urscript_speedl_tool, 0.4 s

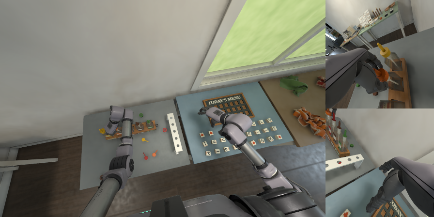R 285 698 197, 0 100 0, -60 0 80, 96, tips 15 -12 123, 26 105 124, 5 106 125, -16 106 122, -40 102 103. L -369 838 163, 0 100 -1, 74 0 68, 42, tips 15 -18 124, 23 -75 125, 5 -75 125, -11 -40 66, -27 -38 59. Base. Camera 1789, 0 93 36, 100 0 0

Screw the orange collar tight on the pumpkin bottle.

speedl(in_tool([0.000, 0.000, 0.000, 0.00, 0.00, 0.00]), a=5) # right
rq_move(0) # right
set_thumb([0.000, 0.000, 0.000]) # right
set_index([0.000, 0.000, 0.000]) # right
set_middle([0.000, 0.000, 0.000]) # right
set_ring([0.000, 0.000, 0.000]) # right
set_little([0.000, 0.000, 0.000]) # right
speedl(in_tool([0.000, -0.001, 0.000, 0.00, 0.00, 0.09]), a=5) # left
rq_move(206) # left
set_thumb([-0.002, -0.007, 0.000]) # left
set_index([-0.003, 0.012, 0.000]) # left
set_middle([0.000, 0.018, 0.000]) # left
set_ring([0.000, 0.000, 0.000]) # left
set_little([0.000, 0.000, 0.000]) # left
set_base([0.000, 0.000, 0.000])
